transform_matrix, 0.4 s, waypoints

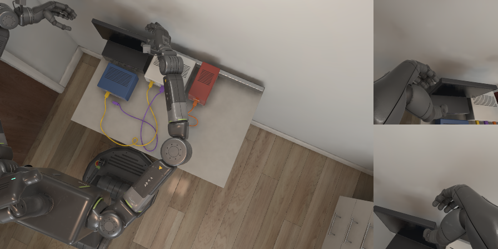R 705 -50 306, 5 73 -68, 99 6 14, 50, tips 15 14 125, 21 79 125, 4 80 126, -13 80 122, -28 82 109. L 648 250 323, 4 -80 -60, -95 -22 23, 50, tips 15 -14 124, 21 -79 125, 4 -79 125, -12 -80 122, -27 -82 109. Base. Camera 288 -390 1363, 14 6 -99, 37 -93 0
right matrix: -0.141 0.989 0.048 0.705 0.677 0.061 0.733 -0.050 0.722 0.136 -0.678 0.306; gripper: 0.050; thumb: 0.015 0.014 0.125; index: 0.021 0.079 0.125; middle: 0.004 0.080 0.126; ring: -0.013 0.080 0.122; little: -0.028 0.082 0.109
left matrix: 0.321 -0.946 0.041 0.648 -0.555 -0.223 -0.802 0.250 0.768 0.234 -0.596 0.323; gripper: 0.050; thumb: 0.015 -0.014 0.124; index: 0.021 -0.079 0.125; middle: 0.004 -0.079 0.125; ring: -0.012 -0.080 0.122; little: -0.027 -0.082 0.109
base: 0.000 0.000 0.000

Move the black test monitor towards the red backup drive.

right matrix: -0.011 1.000 -0.015 0.721 0.639 0.019 0.769 -0.057 0.769 -0.001 -0.639 0.271; gripper: 0.051; middle: 0.004 0.080 0.125
left matrix: 0.011 -1.000 0.013 0.716 -0.639 -0.018 -0.769 0.227 0.769 0.000 -0.639 0.273; index: 0.021 -0.080 0.125; ring: -0.012 -0.079 0.122
